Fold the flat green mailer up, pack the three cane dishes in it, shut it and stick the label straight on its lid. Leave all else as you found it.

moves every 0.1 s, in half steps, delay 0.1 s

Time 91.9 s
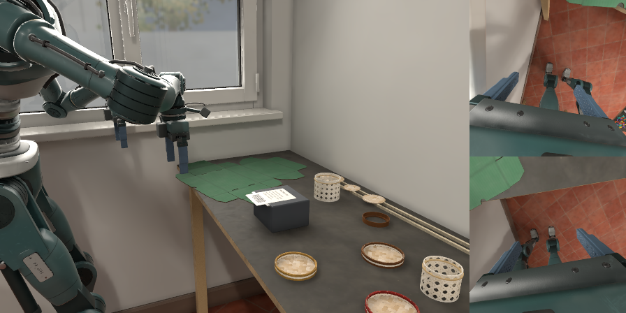C517 R459579481500600500543500410110e458521406 L401579551501600499543499410110e336548582

hold
B501499501
B502496504
B504492507
B506487511
B508483514
B510480517
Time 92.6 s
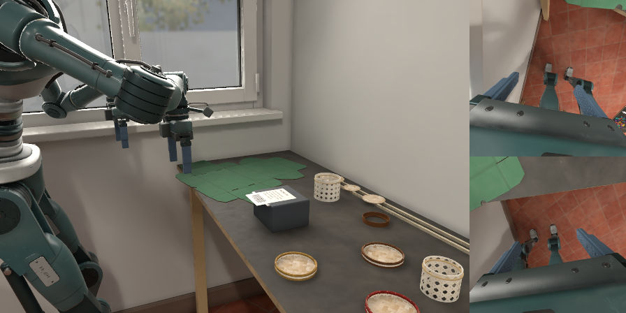C517 R463579480500600499545500411110e465521406 L403579549501600499546499411110e337548577

B512477520
B514474523
B516471526
B517468528
B517467529
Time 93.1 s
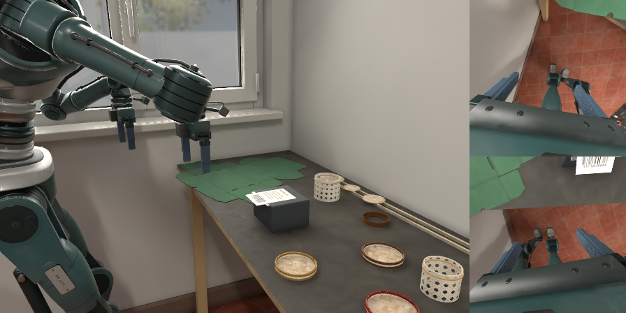C517 R475579481500600499553500415110e485521407 L409579543501600499553499415110e342548565

B518466530
B519465531
B520463532
B520464532
B519464532
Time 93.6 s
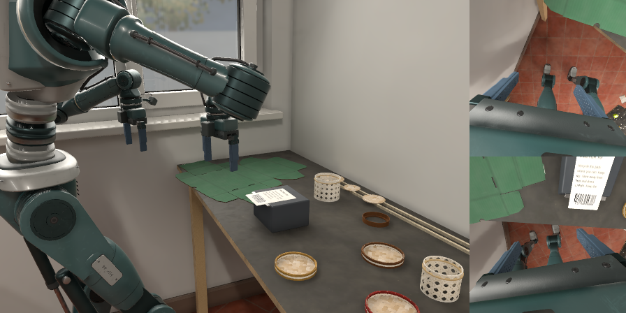C517 R492579482500600499563500422110e511521410 L419579537501600499563499422110e350548550

B518465531
B518465531
B518467530
B516470527
B515472524
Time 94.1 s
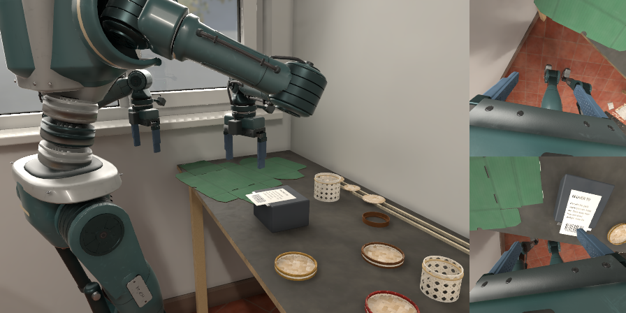C517 R508579486500600499572500430110e535521417 L429579531501600500572499431110e358548537

B513474522
B511478519
B510482516
B508485514
B506488510
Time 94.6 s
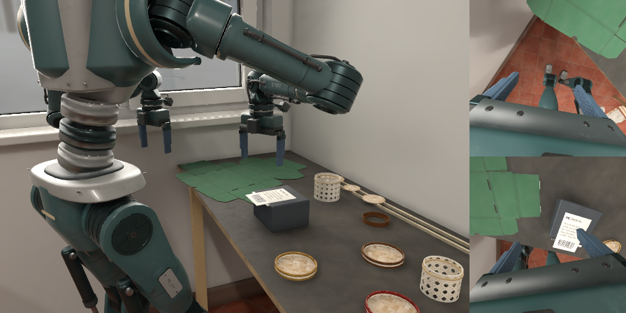C517 R519579489500600499577500436110e549521422 L436579529501600500577499436110e365548529

B504492506
hold
hold
hold
hold
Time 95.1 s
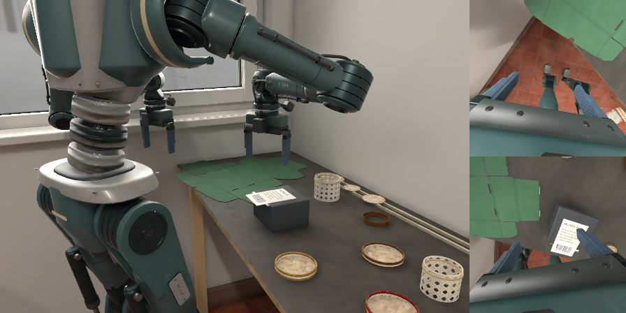C517 R521579490500600499578500437110e552521423 L438579528501600500578499437110e366548528

hold
hold
R496500501500502502500
R486500505501504506500
R475500508503508513500e499500504
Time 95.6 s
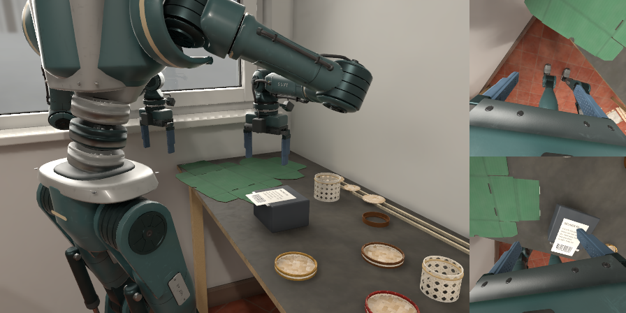C517 R520579490499600499577501436110e551522423 L438579528501600500578499437110e366548528

R466500512504514517500e501496504
R457498516503518521500e500498508
R446496520502522527500e500500510
R437490524500528533500e497502514
R429484528499532539500e497500512
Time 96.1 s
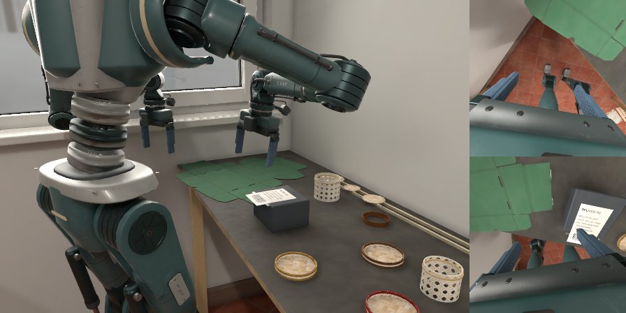C517 R508579495479598504563517424110e551522426 L438579528501600500578499437110e366548528

R422476533497538545500e499498512
R419468536494544550500e499498514
R418458542489548555500e498498516
R420446551484552558500e495500519
R425438556477556562500e495500519
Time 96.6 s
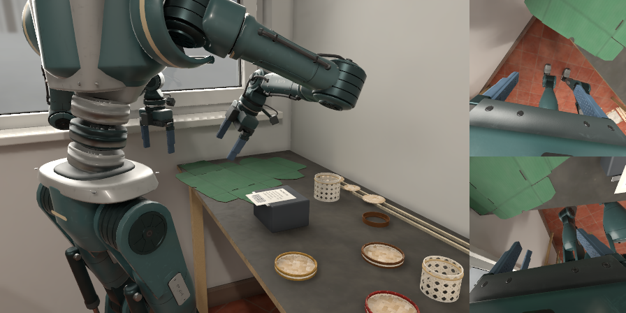C517 R486570505440579515515530406110e551521430 L438579528501600500578499437110e366548528

R433430562472558565500e495498521
R446422569465562570500e495498521
R461420577457564574500e495498521
R477422585453564577500e494498523
R496424594448566580500e492498525
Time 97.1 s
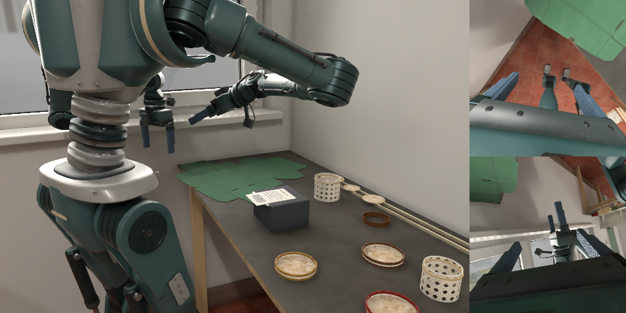C517 R471550525417539540451484414110e549520437 L438579528501600500578499437110e366548528

R514436594441564582500e492498523
R530448596438564586500e492498525
R549466596436566587500e492498525
R560488591434566587500
R570508583431566588500
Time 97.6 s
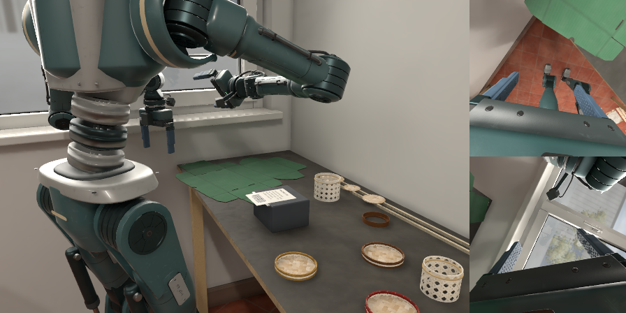C517 R479536551436511576462409481110e547519444 L438579528501600500578499437110e366548528

R576530570434566587500
R575550555434566585500
R573566538435566583500
R567576520436568579500
R559584502439570574500e488492524
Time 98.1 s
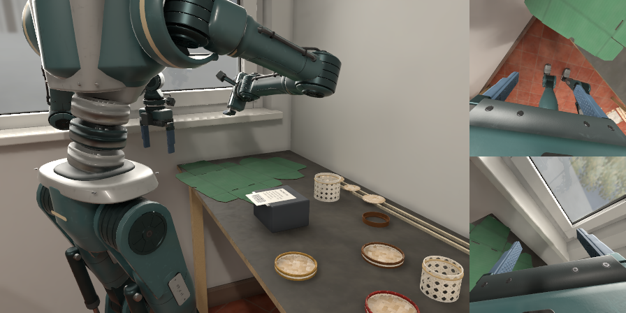C517 R500548567478531592549421538110e544517451 L438579528501600500578499437110e366548528

R550584488440572568500e490486524
R545578476444572561500e490486526
R539568468447572557500e490484526
R534556461450574552500e489480528
R527540457452572544500e490476526
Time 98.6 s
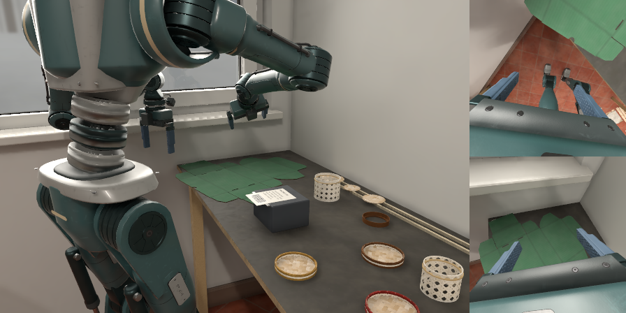C517 R513569561505572569599486508110e541513458 L438579528501600500578499437110e366548528

R519528455458568537500e488482526
R513516456462564530500e488480524
R506508458465558525500e488478524
R502502459469554519500e489480522
R497498462473546516500e492484517
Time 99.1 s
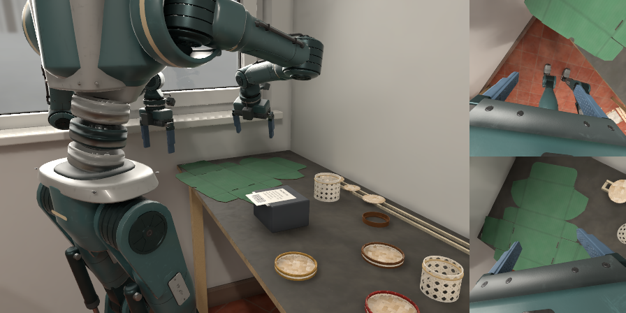C517 R516575549511594532585508448110e538508464 L438579528501600500578499437110e366548528

R497494468476540513500e493484513
R494494472479534509500e490488514
R494494476482526506500e494488509
R494494482486518505500
R497496489491514504500
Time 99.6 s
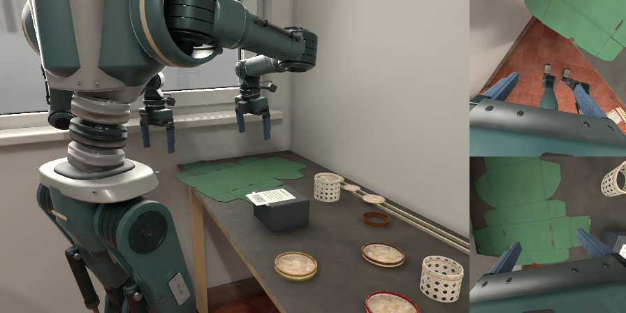C517 R515573541509599509563502422110e536505467 L438579528501600500578499437110e366548528

R499496494
R500498498498502500500
R500500500
hold
hold
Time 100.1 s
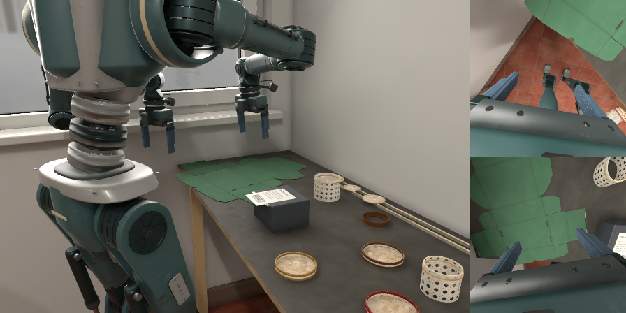C517 R515573540508600505559500419110e536504468 L438579528501600500578499437110e366548528

R507500539505500495460 L526496529503504497460e514480534
R514500578509500490460 L551490560508510492460e527458566
R517498593509500488460 L558488574511510490460e531452569
R517498584509498488460 L559488572509510490460e536468548
R511496550506498491460 L560488568508510492460e539484528
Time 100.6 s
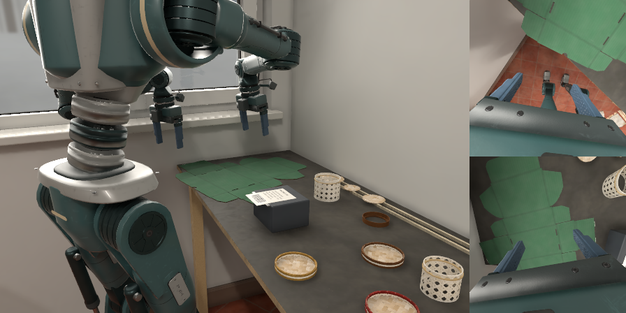C517 R518573556515598511559500419088e523504479 L449577541506600505574499433087e373540541

R504498517505500497460 L560488568509512490460e540490520
R501500502502500499460 L560488568511512490460
R500500500500500500460 L559488570511510490460
R498500501500500500460 L559486570511510490460
R500500500500500500460 L559486570511510490460
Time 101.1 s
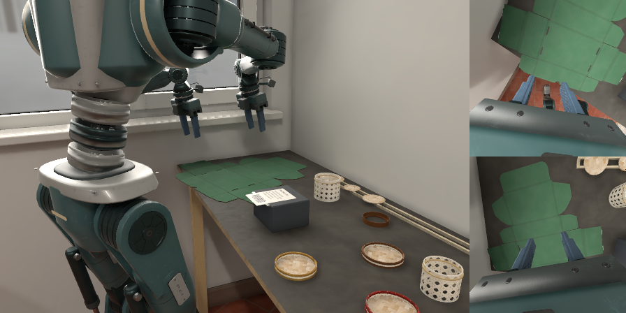C517 R519572560517598513559500419043e521504480 L465573560516598512566499425042e385537546

R500500498500500500462 L560488568511510490463
L555490563508510492500
L532494539505506495500
L509496513
hold
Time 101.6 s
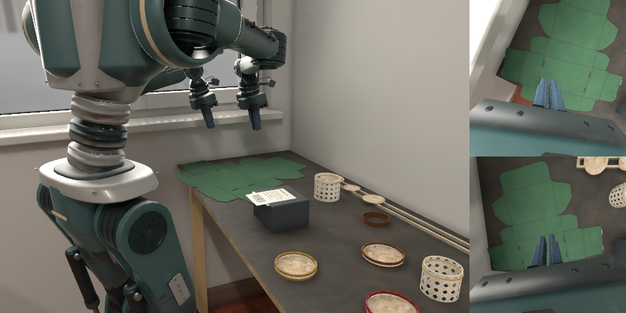C517 R519572560517598513559500419000e521504480 L478571574523596517560500420000e393535549

hold
hold
L500502500
R500504500 L500504500
R500514500e500512500 L500514500e500512502
R500526500e500526500 L500526498e500526502
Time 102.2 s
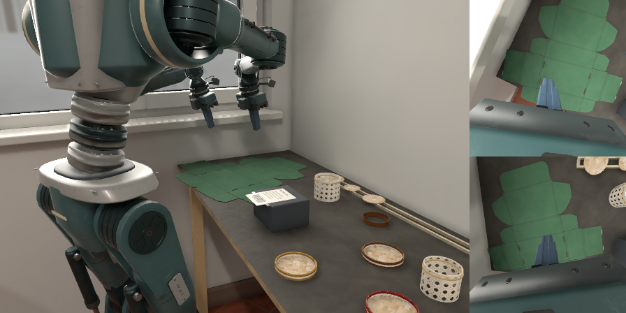C517 R519573560518598513559500419000e521505480 L478571574524596518560500420000e393536549

R500538502e500538500 L500538500e500538500
R500548502e498544500 L500548500e499544498
R500552500e498546500 L500552500e499544498
R502542500e500542500 L500544500e498540500
R500542500e500542500 L500540500e500540500
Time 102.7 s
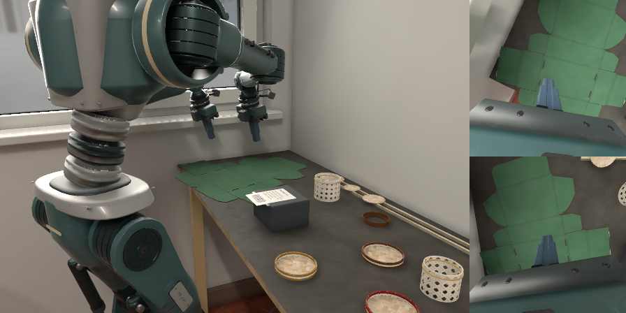C517 R519585560518598513559500419000e520517480 L478583574523596518560500420000e393547548

R500542500e500542500 L500540500e500540500
R500540500e500540500 L500540500e500540500
R500536500e502538500 L500538500e500540500
R500538500e502540500 L500538500e500540500
R500542500e500542500 L500540500e500540500
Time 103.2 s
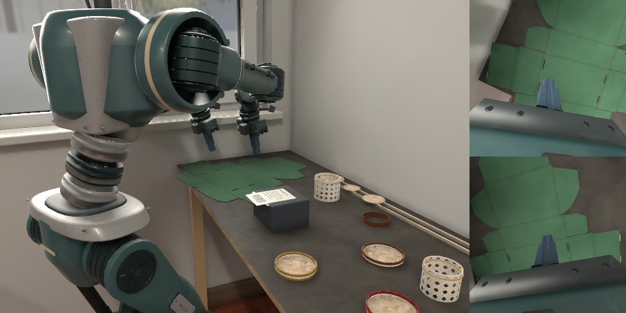C517 R519596560518598513559500419000e520528480 L478595574523596518560500420000e393558548

R500542500e500540500 L500540500e500540500
R500538500e502538500 L500538500e500540500
R500530500e504536499 L500530500e501538502
R500518500e504524499 L500518500e501526502
hold
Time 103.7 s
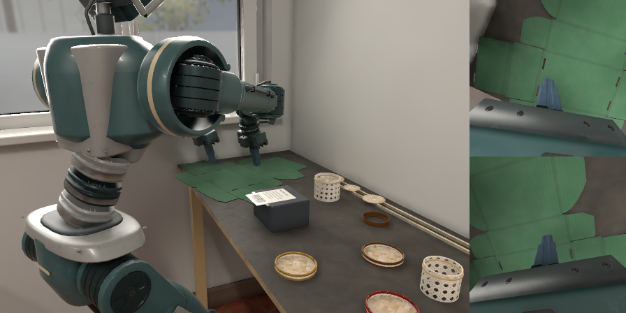C517 R519606560517598513559500419000e521538480 L478604574524596518560500420000e393569549

hold
hold
hold
hold
R504526501 L502524499
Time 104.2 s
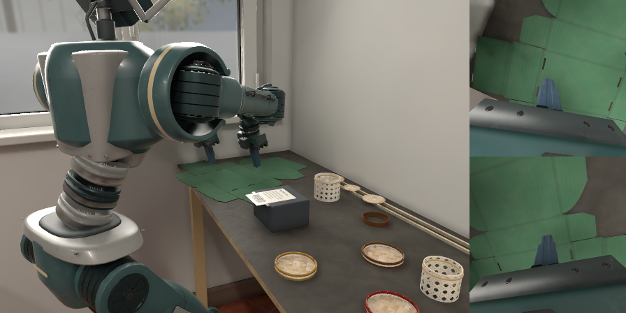C517 R519606560517598513559500419000e521538480 L478605574523596518560500420000e393568549

R506548501 L507546496
R506550499 L507546496
R504538501 L502534499
R502528500 L500524500
R500518500 L500516500
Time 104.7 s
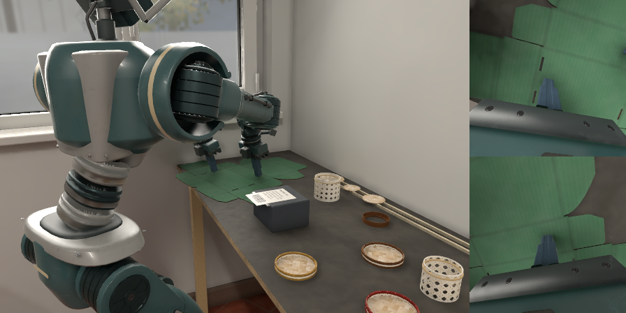C517 R520616560518598513559500419000e517543481 L479614573523596518560500420000e393572546

L500512500
hold
hold
R500512500 L500510500
R500508500 L500508500
R502508499500498500500 L501508496500498502500
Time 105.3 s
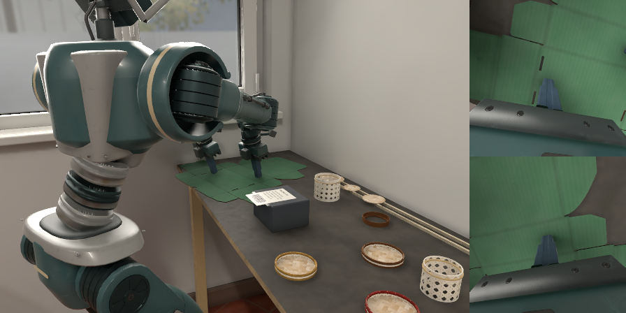C517 R520616560518598513559500419000e517543481 L479614573524595518560500420000e393572546

R503508497500496500500 L502508490500496500500
R507508496500492500500 L503508480498492500500
R510508492498490500500 L504508474498490500500
R513508491498488500500 L505508472498488501500
R510508492498488500500 L505508472498488501500
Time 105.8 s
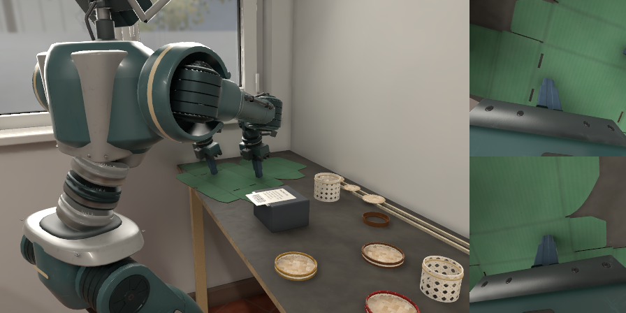C517 R521616559517598515566500425000e520543479 L480614570522595521567501426000e394573545

R510508492500490500500 L505508470498488500500
R511508490500488500500 L503508472498488500500
R511508490498488500500 L503508470498490501500
R511508490498490500500 L505508472498490501500
R508508492498492500500 L504508476498490501500
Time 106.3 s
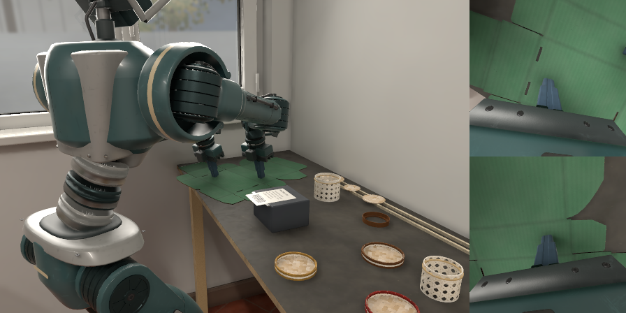C517 R523616557515598517573501432000e524544477 L481614563520595523574500433000e396576542

R508508494498492500500 L502508482498494501500
L501508488
hold
L501508494
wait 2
R504506499 L499510494498498500500
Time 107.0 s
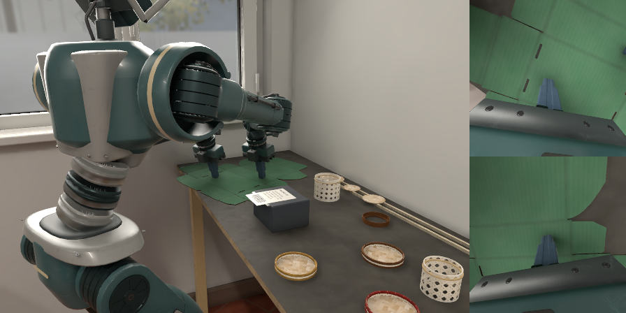C517 R523616557514598517576500435000e525544476 L481614561519595523576501435000e397577542

L500514492
R504504499 L501514488498494501500
L502514482498490501500
R504504499 L502514476498490501500
R504504499 L502514474496490501500
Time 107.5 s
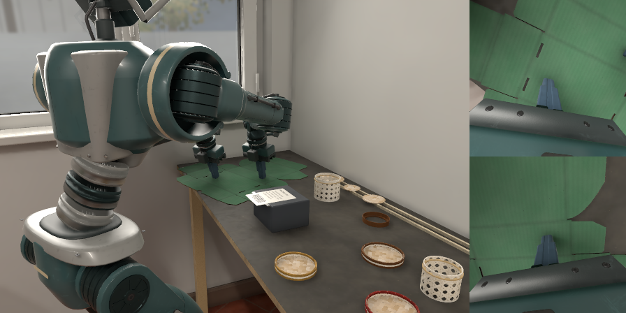C517 R524616557514598516576500435000e525544476 L481614560518595525580501440000e398578540

L502514474496490501500
L502514476496492501500
R502504500 L501514478498492501500
L501514480498492501500
L500514482
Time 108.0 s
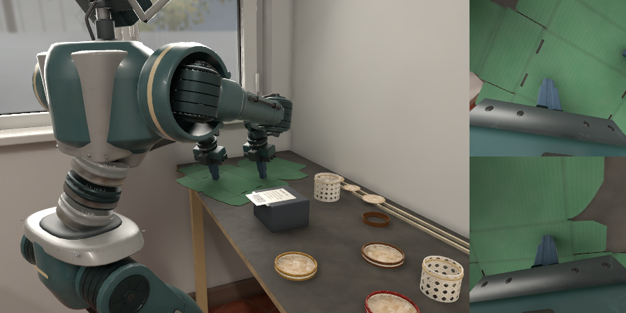C517 R524616556514598516576500435000e525544476 L482614555516595527585500448000e399580538

hold
L500514492496500501500
hold
R502506500 L499510494
R502514500 L500488500498502501500
R502522500 L501466515500504500500
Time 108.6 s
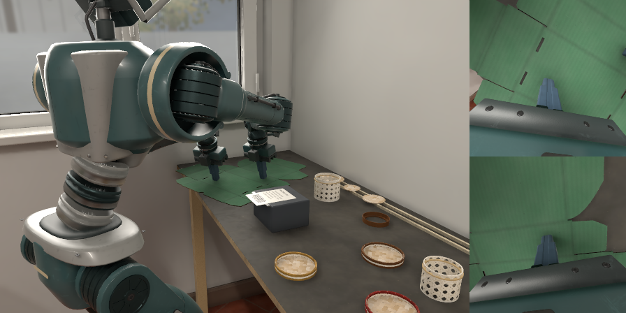C517 R524616556514598516576500435000e525544476 L482614554515595526586500449000e400580538

R502524500 L500470549507508498500
L498494576511512497500
L499506590514514495500
L501508591514516495500
L499508590514516495500e480478522
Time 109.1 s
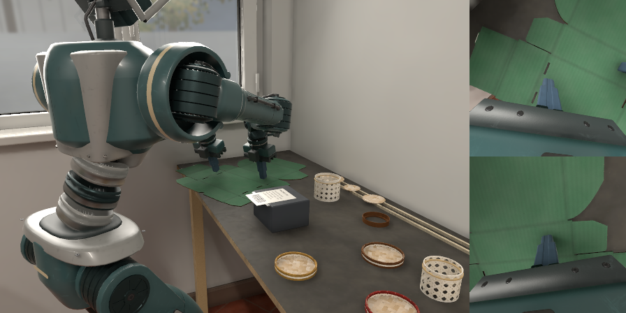C517 R524616556514598516576500435000e524544476 L481610571521592533580503441000e396575544

L499508588514514495500
L499508588514514495500
L500508584514514495500
L499512565509512496500
L498518541507508498500
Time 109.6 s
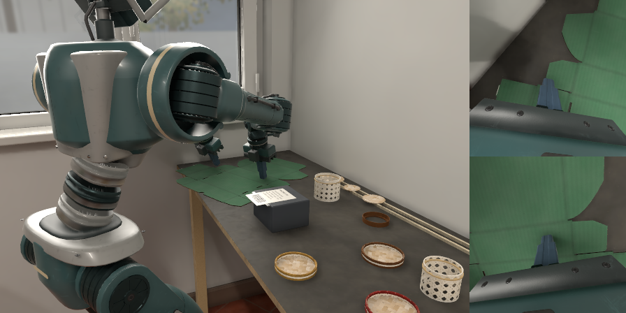C517 R524616556514598516576500435000e525544476 L481612594531586541572507431000e393570547

L501520521
L501520506
L502512500
hold
hold
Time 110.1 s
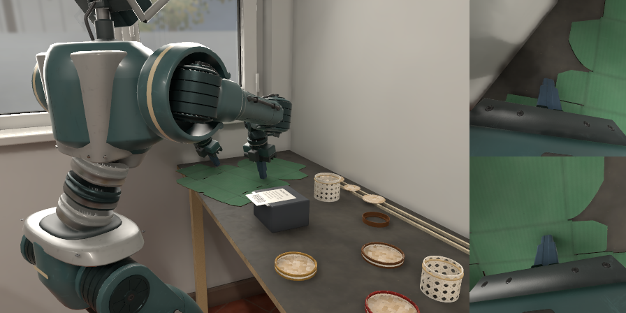C517 R524616556514598516576500435000e524544476 L481614598533584542570508429000e393570547

L503506495
L504502491
L507502489
L508502494
L509502496
L510502494
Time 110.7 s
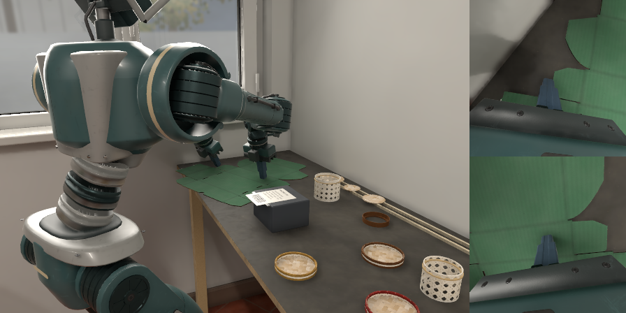C517 R524616556514598516576500435000e524544476 L482614596532585542570509429000e394571547

L510498494498502500500
L510494494
L510490492497502497500
L512488493
L514486491495502497500
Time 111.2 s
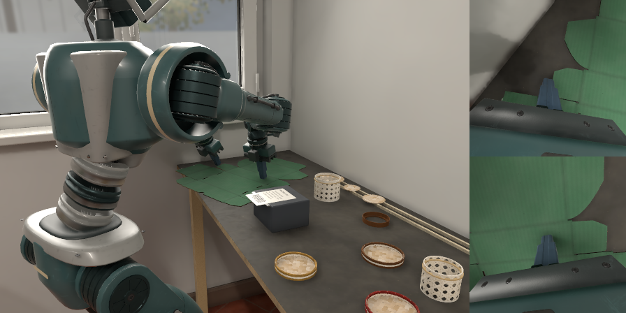C517 R524616556514598516576500435000e524544476 L482612596532585542570509429000e394570547

L515482489495502495500
L518478486495502495500
L521478482491500494500
L528476478488500489500
L534478471485502484500
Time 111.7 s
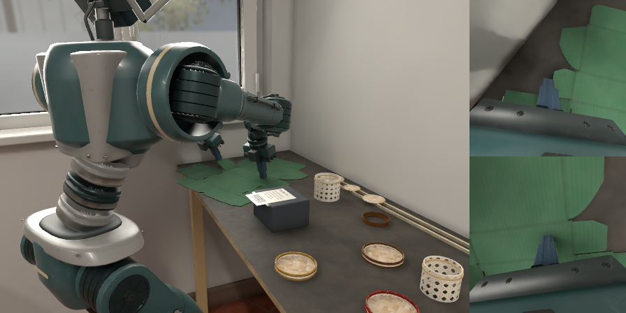C517 R524616556514598516576500434000e524544476 L484605594535585539571504430000e394569548

L537488466481502483500
L540502464480502483500
L534514471482500481500
L528520476482500481500
L529520474481500483500
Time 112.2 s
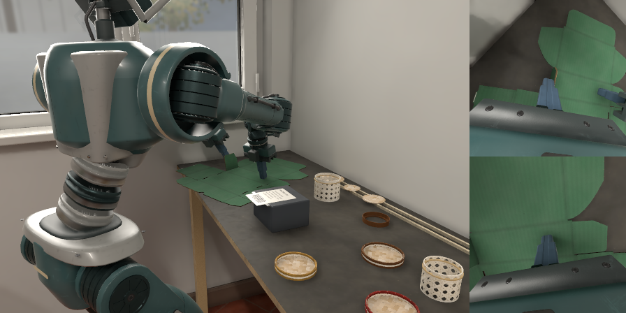C517 R524616556514598516576500434000e525544476 L492603585549584526569481430000e396572546

L531516473485500486500
L531520473488500489500
R502518500 L527526476492500492500e508510492
R503496497e511488497 L521530480
R509474490 L515532489
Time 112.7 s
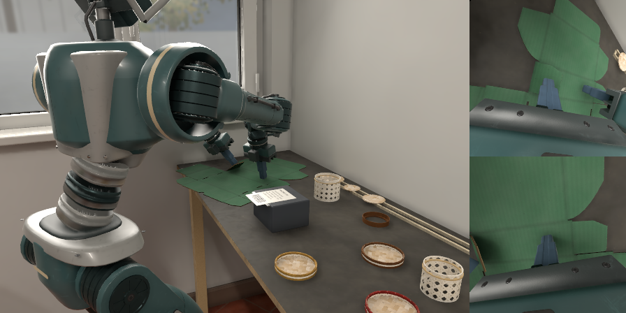C517 R524616556514598516576500435000e526543476 L500609578558580516566466433000e398576543

R528472470500504502500 L508528494
R546490445497506503500 L503524495
R555504435497506503500 L501524496
R554510437497506503500
R554512437495506503500e546496445
